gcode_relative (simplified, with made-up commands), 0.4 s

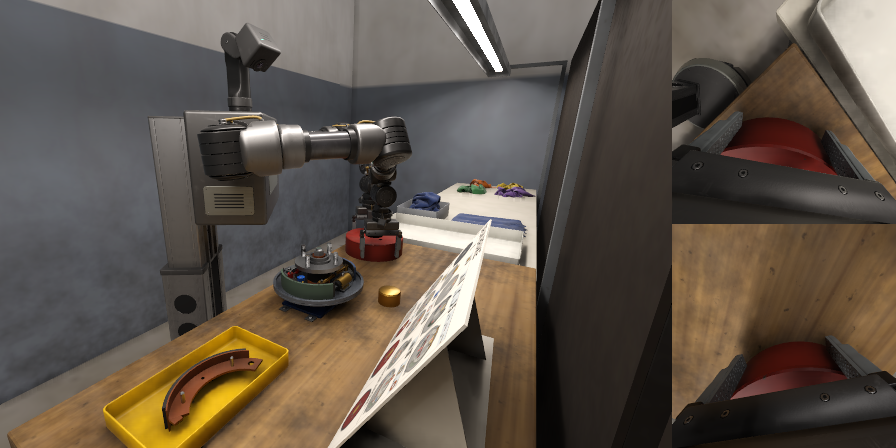R 480 62 28, 0 1 -100, -100 0 0, 110. L 480 265 28, 0 -2 -100, 100 0 0, 110. Base. Camera 235 -949 425, 9 96 -27, 100 -8 2

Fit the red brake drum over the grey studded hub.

T1 G91 G1 X0.3 Y9.1 Z-0.1 A0.0 B0.0 C0.0 S109.7
T2 G91 G1 X0.0 Y-10.2 Z0.1
